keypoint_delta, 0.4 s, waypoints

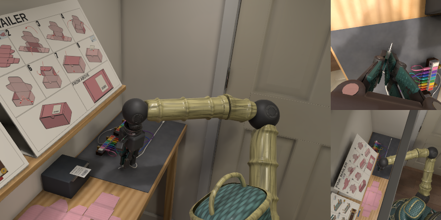R -98 717 898, -12 99 11, -71 -16 68, 7. Base. Camera 763, 3 48 88, 100 -6 0

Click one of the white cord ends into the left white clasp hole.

R488503493489492550508476568 B500500500
